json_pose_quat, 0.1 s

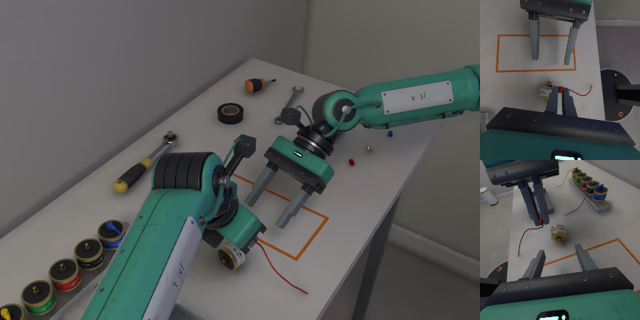R 594 -147 67, 15 80 -58, 98 -19 0, 62. L 579 -62 90, -8 -48 -88, -98 20 -2, 9. Camera 297 357 674, 44 -62 -65, -82 -57 0
{"right": {"position": [0.594, -0.147, 0.067], "rotation": [0.294, -0.685, -0.565, -0.354], "gripper": 0.062}, "left": {"position": [0.579, -0.062, 0.090], "rotation": [0.186, 0.612, -0.751, 0.166], "gripper": 0.009}}

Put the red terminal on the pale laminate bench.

{"right": {"position": [0.587, -0.197, 0.085], "rotation": [0.296, -0.684, -0.566, -0.353]}, "left": {"position": [0.577, -0.104, 0.084], "rotation": [0.175, 0.619, -0.753, 0.136], "gripper": 0.000}}
